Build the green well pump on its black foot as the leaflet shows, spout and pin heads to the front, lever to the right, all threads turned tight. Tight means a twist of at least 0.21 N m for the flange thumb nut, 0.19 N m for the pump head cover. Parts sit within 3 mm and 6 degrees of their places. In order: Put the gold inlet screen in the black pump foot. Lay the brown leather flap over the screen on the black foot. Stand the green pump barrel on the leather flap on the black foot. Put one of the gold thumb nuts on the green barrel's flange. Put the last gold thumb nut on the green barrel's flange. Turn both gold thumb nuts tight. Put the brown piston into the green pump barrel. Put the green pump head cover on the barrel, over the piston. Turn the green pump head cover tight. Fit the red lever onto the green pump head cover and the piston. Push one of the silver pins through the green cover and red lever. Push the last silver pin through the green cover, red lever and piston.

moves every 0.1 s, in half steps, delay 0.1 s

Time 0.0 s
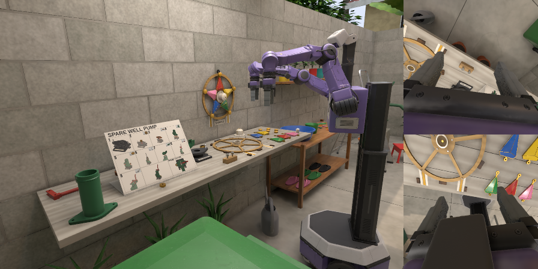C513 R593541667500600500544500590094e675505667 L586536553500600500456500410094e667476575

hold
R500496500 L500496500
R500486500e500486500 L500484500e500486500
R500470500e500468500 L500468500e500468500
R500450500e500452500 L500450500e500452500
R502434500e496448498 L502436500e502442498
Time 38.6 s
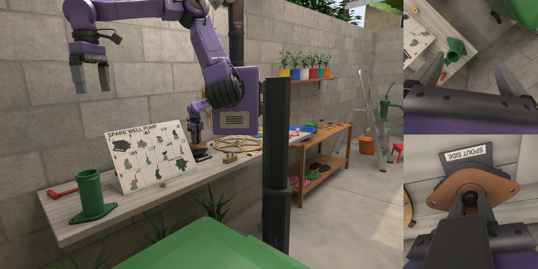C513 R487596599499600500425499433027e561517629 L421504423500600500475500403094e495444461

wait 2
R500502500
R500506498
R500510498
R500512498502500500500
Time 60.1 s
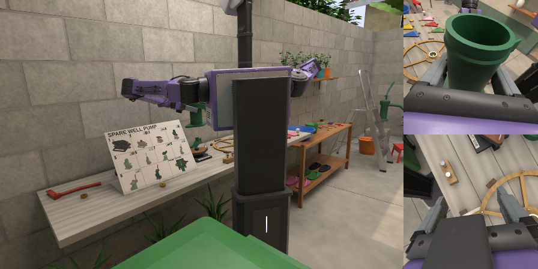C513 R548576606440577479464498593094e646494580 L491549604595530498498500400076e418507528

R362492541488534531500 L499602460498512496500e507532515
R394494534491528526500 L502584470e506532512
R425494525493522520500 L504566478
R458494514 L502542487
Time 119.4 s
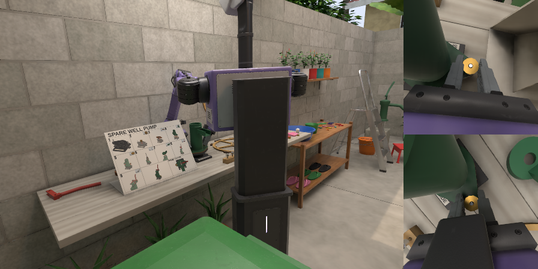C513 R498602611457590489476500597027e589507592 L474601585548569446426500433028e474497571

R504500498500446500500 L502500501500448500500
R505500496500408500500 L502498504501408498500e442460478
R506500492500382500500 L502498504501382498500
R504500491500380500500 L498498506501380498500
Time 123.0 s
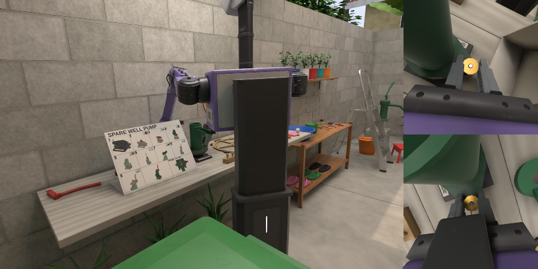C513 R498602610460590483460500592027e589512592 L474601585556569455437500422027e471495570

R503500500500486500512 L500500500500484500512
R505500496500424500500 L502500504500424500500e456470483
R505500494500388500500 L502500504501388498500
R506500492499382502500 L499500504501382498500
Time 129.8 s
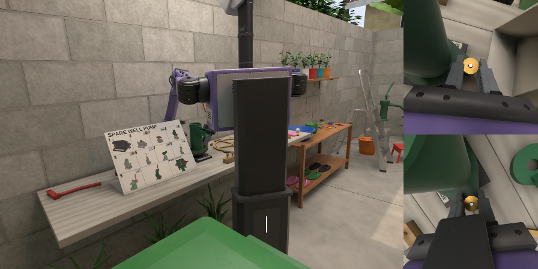C513 R498602610459590484464500593029e590513592 L474601585555569452434500425032e471496570

R506500495501388498500 L502500504500388500500e432450468
R506500492500382500500 L501498506500382500500
R506498492499400502478 L498498503500400500478
R506500495499456502500 L497500500500456500500
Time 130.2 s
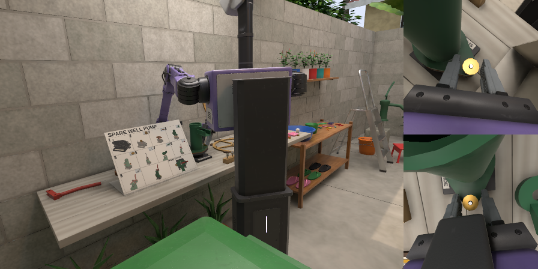C513 R499602609475590464419500558030e580523588 L474601586572569490487500401030e461488565

R500500503500518500500 L500500497500516500500e510510507
R497500508500578500500e568464529 L501500496498578499500
R496500509500614500500e584440534 L499500494500616500500
R497500510500620500500e569432527 L499500494500622500500
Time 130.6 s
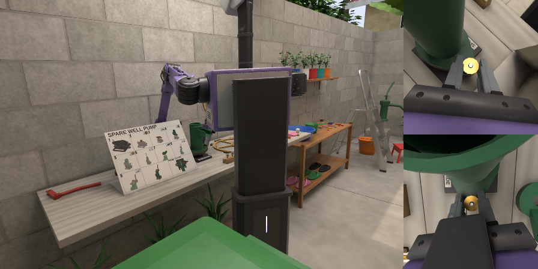C513 R499602609470590468428500569027e582522589 L474601586570569481473500404028e461489566

R500500510499600502500 L498500496500602500500
R501500506499544502500 L500500497498544499500
R504500501500484500512 L502500501498484499511
R505500496501426498500 L503500502500424500500e452468480
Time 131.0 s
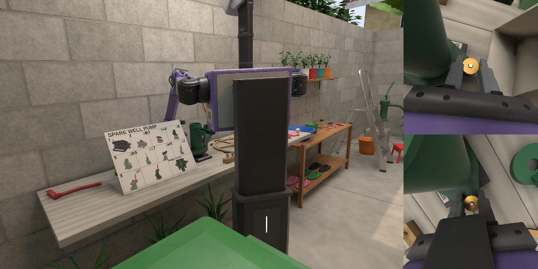C513 R498602611459590484464500593039e590513592 L474601585554569452434499425039e470496570

R506500492500388500500 L501500506501388498500
R506500492500382500500 L499500504501382498500e433448464
R506498492499400502478 L498498503500400500478
R504498495499456502500 L499498502500456500500
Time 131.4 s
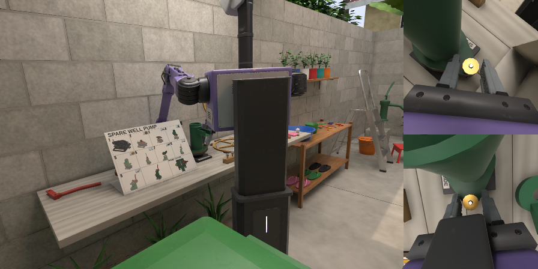C513 R499602610472590466423500563038e584521590 L474601586572568486480500402038e462490566

R500500503502518501500 L500498500500516500500
R497500508502578501500e568464529 L501498496500578500500e546534526
R496500509500614500500e583442535 L499498494500616500500
R497500510499620502500 L499498494500622500500
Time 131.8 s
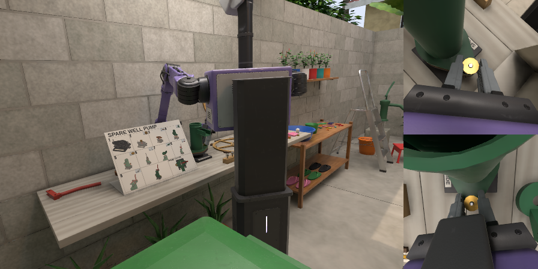C513 R499602610467590471434500575027e586520590 L474601586568569475465500406029e464491567

R500500510499602502500 L498498496500602500500
R501500506499546502500 L500498497498544499500
R503500500500486500512 L502498501498484499510
R505500496500426500500 L503498502498424499500
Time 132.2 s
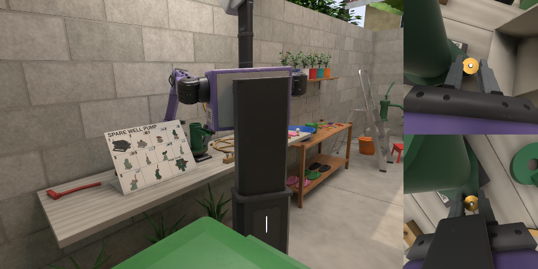C513 R498602610459590484464500593029e590513592 L474601585555569452434500424034e470495570

R506500495500388500500 L502498504500388500500e430452467
R507500493500382500500 L499500504500382500500
R506500492500400500478 L498500503500402500478
R505500496500456500500 L497500500500458500500e478484486
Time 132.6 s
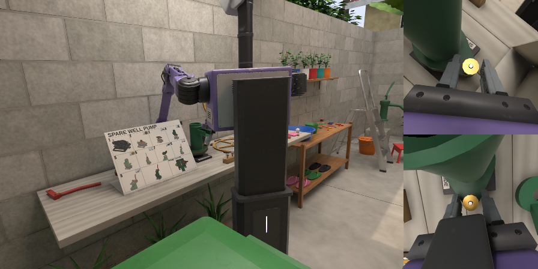C513 R499602610474590464419500559037e580523588 L474601586572569490487500401028e460488565

R503500500500516500500 L500500500500518500500
R497500508502576501500e569464530 L501500496500578500500
R497500510502614501500e585440536 L501500496500616500500
R497500510500620500500e571434529 L501500496500620500500
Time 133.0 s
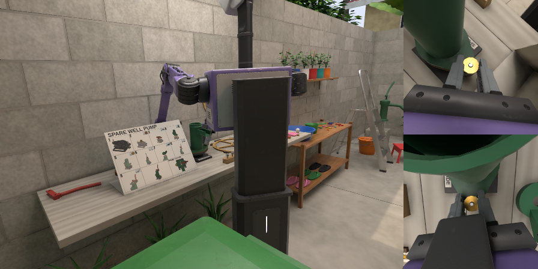C513 R499602609468590471433500575027e586520590 L474601586568569475465500406027e463491567

R500500510499606502500e544430517 L501500496498606499500
R503500507499570502500 L501500496498570499500
R504500505499540502500
hold
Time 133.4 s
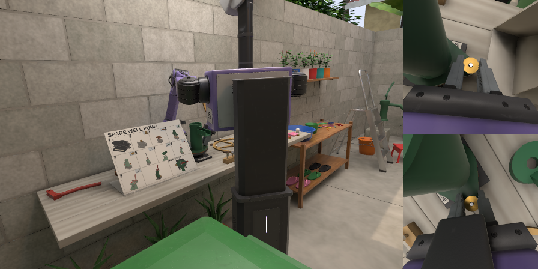C513 R498602610457590488474500596027e590511592 L473601586550569447427500431027e471497571

hold
hold
hold
R504500501500476500512 L501500498500478500512
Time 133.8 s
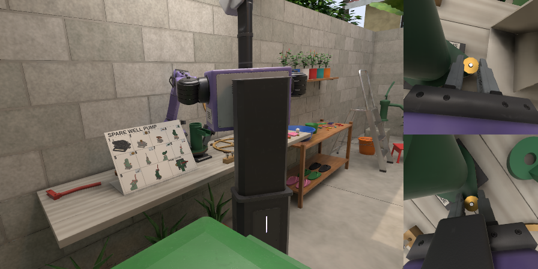C513 R498602611457590490476500597027e591511592 L473601586549569446426500433027e472497571

R504500498500446500500 L503500500500448500500
R505500496500408500500 L503498502500408500500e445462477
R506500492500382500500 L501498506500382500500
R506500492500380500500 L498500506500382500500
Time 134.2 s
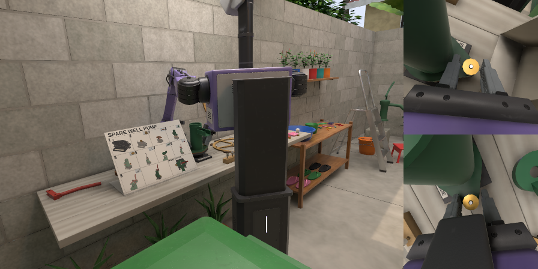C513 R499602611465590474441500581039e588519591 L474601586565569469457500410039e465492568

R507500490500400500478 L496500505500402500478e446456466
R505500494500456500500 L499500502500458500500
R503500500500516500500 L501498498500518500500
R497500508500576500500e568466529 L502498497500578500500e543536529
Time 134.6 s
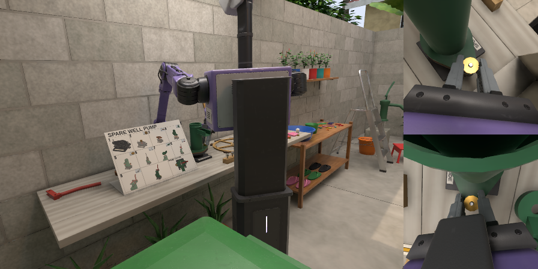C513 R499602609477590463415500552027e579524587 L474601586572569496494500400027e459487564

R496500509500614500500e583444535 L501498496500614500500
R497500510499620502500 L501498496498620499500
R499500509500602503500 L501498496498602499500
R501500506500544503500 L502498497498546499500
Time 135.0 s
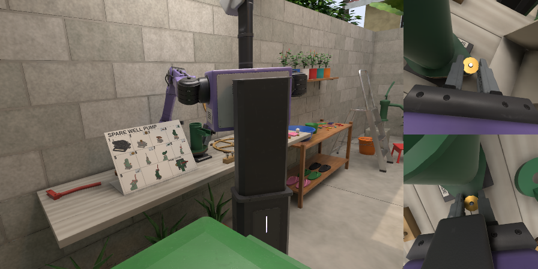C513 R498602610460590482460500592027e590515592 L474601586556569455438500422027e469495570

R503500500500484500512 L503498500498486499512
R505500496500424500500 L504498501500424497500e457468481
R506500495500388500500 L502500504501388498500
R506500492500382500500 L499500504500380500500
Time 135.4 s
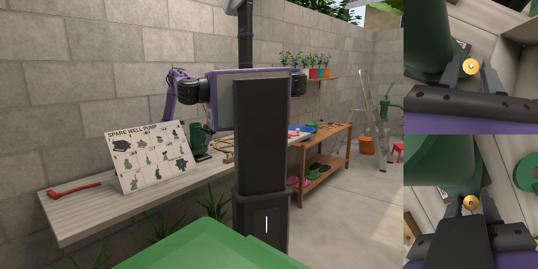C513 R499602610465590474440500580039e587519591 L474601586566569469457500410039e465492568

R506500492500402500478 L496500505500400500478
R504498495500456500500 L497500500500456500500
R502498501500516500500e521498508 L500498500500518500500
R497500508502576501500 L500498497500580500500e546536528
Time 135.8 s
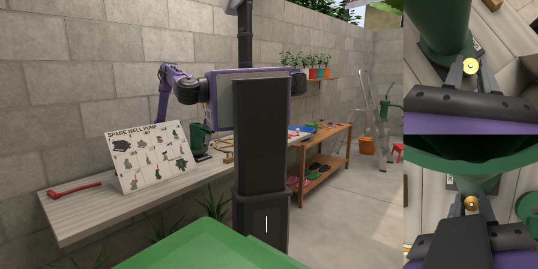C513 R499602609476590463416500555027e579524587 L474601586573568494492500400028e459487564

R497500510502614501500 L499498494500616500500
R499500512500620503500 L499498494500620500500
R500500510499602502500 L498498496500600500500
R503500507499546502500 L498498499498544499500
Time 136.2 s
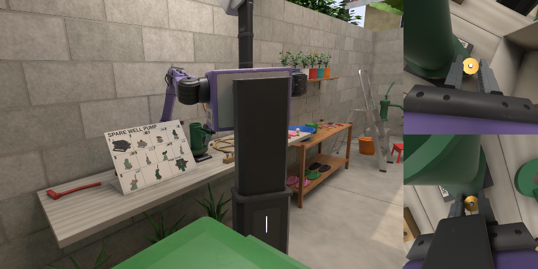C513 R498602610460590483460500592027e590515592 L474601585557569455438500422028e468495569

R504500501500486500512 L500498500498486499511e494496498
R507500497500426500500 L503500502500426500500
R507500493500388500500 L501500506500388500500
R506500492500382500500 L499500504500382500500e429448461
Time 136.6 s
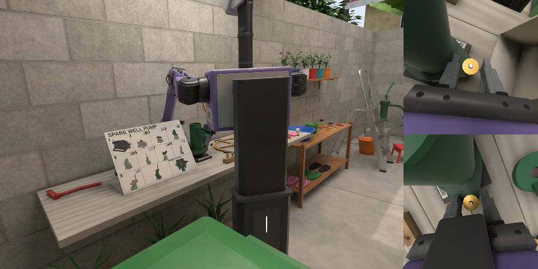C513 R499602610465590474441500581039e588519591 L474601586565569468457500410039e465492568

R504500491500400500478 L498500503501400498478
R502500494500456500500 L497500500500456500500
R502500501500516500500 L500500500500516500500
R497500508500576500500e569468530 L501500496500578500500e543536529
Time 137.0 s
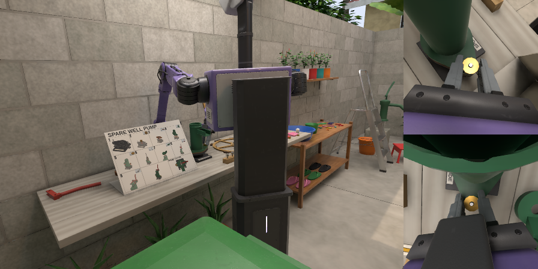C513 R499602609476590463416500555027e579524587 L474601586573569494492500400029e458487564

R497500510500614500500e588448536 L501500496500616500500
R497500510500620500500e576432528 L499498494500622500500
R500500510499602502500 L501498496500602500500
R501500506499546502500 L501498498498544499500
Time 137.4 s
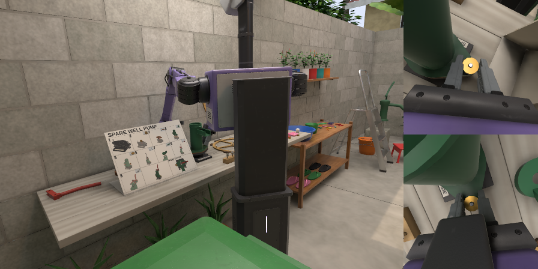C513 R498602610460590483460500592027e590515592 L474601586556569455437500422029e469495570

R504500501499486502512 L503498500498484499510
R505500496500426500500 L503500502498424499500e454470479
R506500495500388500500 L502500504500388500500
R506500492500382500500 L499500504500382500500
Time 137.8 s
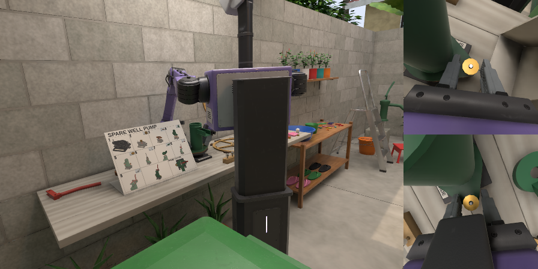C513 R499602610463590477448500585039e590517592 L474601586563569463449500414039e467494569

R506498492500400500478 L496498505500402500478e444454465
R504498495500456500500 L497498500500458500500
R503500500500516500500 L500500500500518500500
R497500508502576501500e571468531 L500500497500578500500e546534528
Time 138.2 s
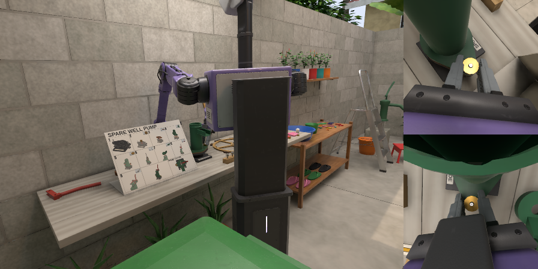C513 R499602609476590463416500555027e579524587 L474601586572569494491500400028e458487564

R497500510502614501500 L501500496500614500500
R499500512499620502500 L501500496500620500500
R500500510499602502500 L501500496500600500500
R503500507499546502500 L501500498498546499500
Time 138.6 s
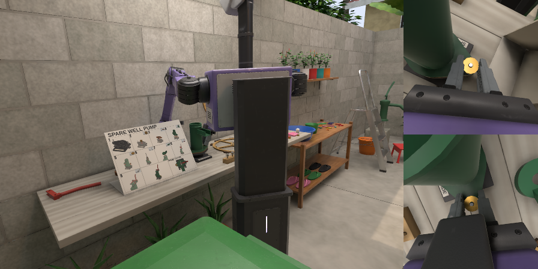C513 R498602610460590482459500591027e590516592 L474601586557569455438500422027e468495569

R504500501500488500512 L503500500498486499512e495494496
R505500496500430500500 L504500501500426500500
R506500495500392500500 L502500504500388500500
R506500492500384500500 L499500504500382500500e430446460
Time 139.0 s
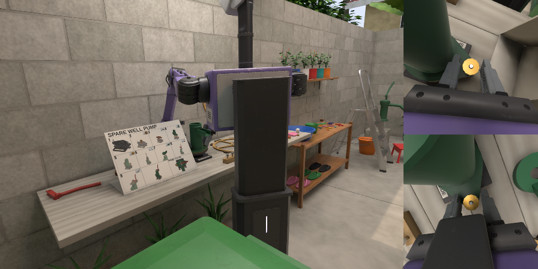C513 R499602610465590474440500580039e588519591 L475601586565569468457500410039e464492568

R506500492500402500478 L495498504501400498478
R504500495500456500500 L497498500500456500500
R502500501500516500500 L498498499500516500500
R497500508500578500500e568468529 L501498496500578500500e548534530
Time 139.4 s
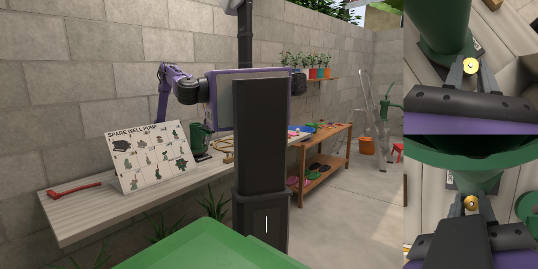C513 R499602609476590463416500554028e580524587 L474601586572569494492500400027e458487564

R496500509500616500500e587448536 L501498496500616500500
R496498509499622502500 L499498494500622500500
R495498506499602502500 L501498496498602499500
R498496503499546502500 L501498498498544499500
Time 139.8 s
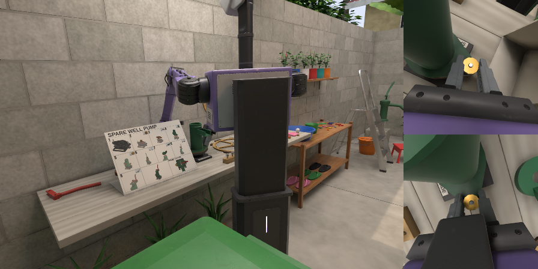C513 R499602610460590483460500592028e591516592 L474601586556569455437500422027e468495569

R500496500499484502511 L503498500500484500512
R502496497500426500500 L503498502500424500500e452468480
R505496494500388500500 L502498504500388500500
R507500490500382500500 L499500504498382499500
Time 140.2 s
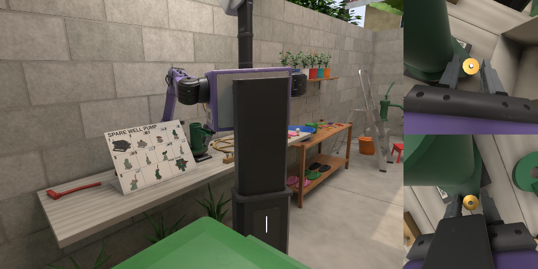C513 R499602610465590475441500580039e588519591 L474601586565569469457500410039e464492568

R507500490499396502500 L498500503498398499500e439456461
R505500494499432502500 L497500500500432500500
L500500500500464500500
R504500501500486500500
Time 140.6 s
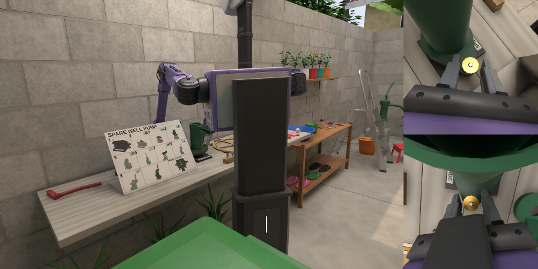C513 R499602609480590461411500546039e577526586 L474601586573569501501500400039e456486562

hold
hold
hold
hold
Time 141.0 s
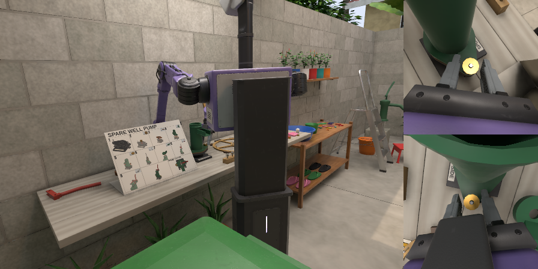C513 R500602609480590461410500544039e576526586 L474601586573569502503500400039e456486562

hold
R500500500500526500478 L501498498500526500478
R498500503500554500500 L501498498500554500500e532524523
R495500506500594500500e588462539 L501500496500594500500
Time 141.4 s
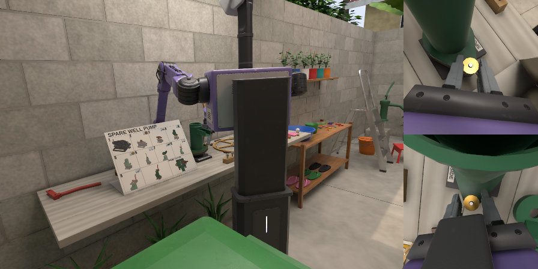C513 R499602609477590463415500553039e579525587 L474601586573568494493500400027e457487563

R497498508500618500500e592444537 L501500496500618500500
R498498506499620502500 L499500494500620500500
R496496505499600504500 L499500494500598500500
R498496503498542503500 L501500498500542500500
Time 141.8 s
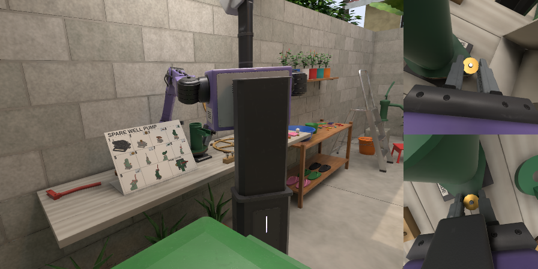C513 R499603610460590484461499592028e591516592 L474601586556569454437500423027e468495570

R498496499499482502511 L503500500500482500512
R501496496500424500500 L503500502500424500500e456466478
R503498492500388500500 L502500504500386500500
R504500491500382500500 L499498504500380500500
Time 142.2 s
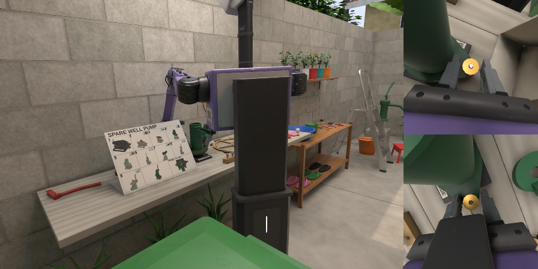C513 R499602611463590478448499585039e591517592 L474601586562569463449500414039e466494569

R506500492497400500478 L496498505500400500478e444454462
R503500492500456500500 L497498500500456500500
R498498499500512500500 L500498500500512500500
R498500503500554500500 L500500497500554500500
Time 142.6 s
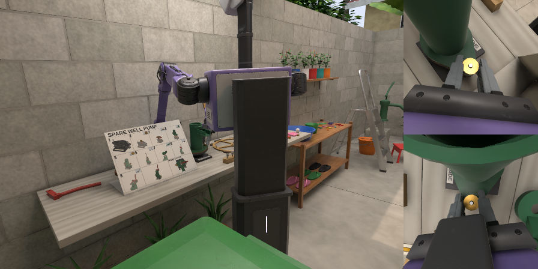C513 R500602609477590463415500552028e579525587 L474601586573568496494500400028e457487563

R496500505500570500500e560472526 L500498497500570500500
R498500503499556502500 L500498497500556500500
hold
hold
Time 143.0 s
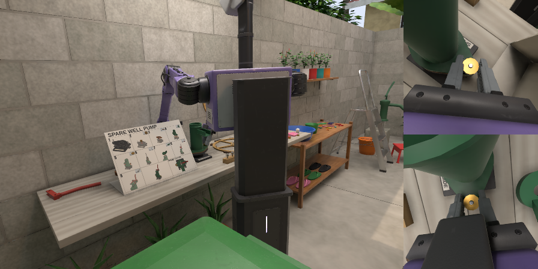C513 R499602610466590472435500576029e587521591 L474601586567569472462500407028e462491567

R500498500500506500500
hold
hold
hold
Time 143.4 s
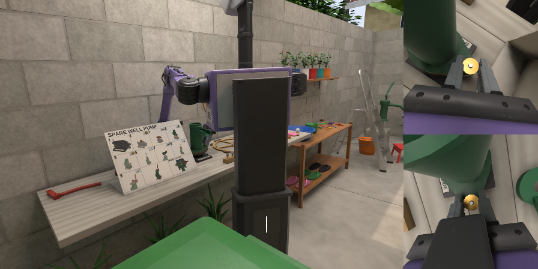C513 R499602610466590472437500578029e588521591 L474601586567569471461500408028e462491567

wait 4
R500496500500492500510 L498498499500520500500
R501496498500478500500 L498498499500540500500e528516513
R502498497500454500500 L500498497500556500500
R504500495500436500500 L500498497500558500500
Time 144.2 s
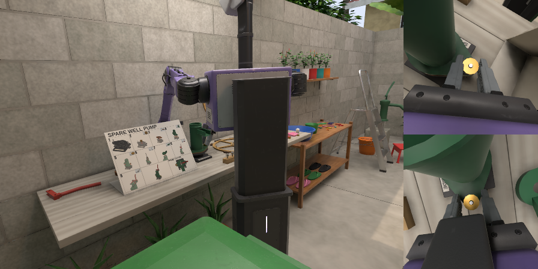C513 R499602610467590470432500574039e586522590 L474601586563569463450500413028e465494568

R504502495500436500500 L498498499500544500500
R504500495500450500478
R502500497500478500500
R500500500500504500500
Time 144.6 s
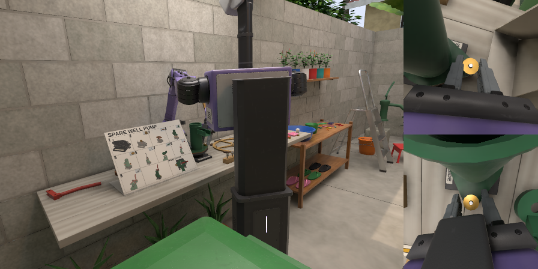C513 R500602609478590461413500549028e577525586 L474601585553569450431499427028e469496570

R499500502500524500500
R499500502500532500500
R499500502500528500500
hold
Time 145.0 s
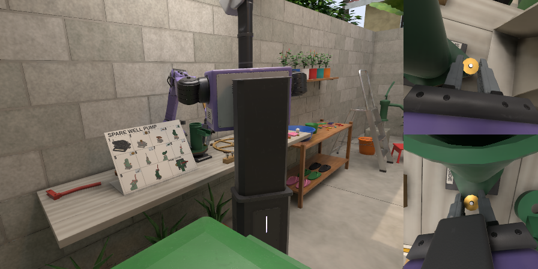C513 R499602609475590464417500556028e581524588 L474601585552569450431499427028e469496570

hold
hold
hold
hold
hold
